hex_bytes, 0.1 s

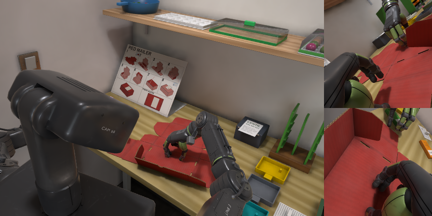R 93 698 823, 1 100 1, -89 1 46, 37, tips 15 21 124, 24 73 125, 6 73 125, -10 40 66, -21 39 59. L -142 682 911, 56 83 8, -82 56 -10, 45, tips 12 -15 124, 24 -76 126, 6 -75 125, -10 -40 66, -21 -39 59. Base. Camera 715, 3 50 87, 100 -6 0

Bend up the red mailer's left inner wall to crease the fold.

80080080080080080097580080080080080080080080080080080080080080080080E7C37E7800800800A8180D7F0800800800800800800800800800800800800800800800800
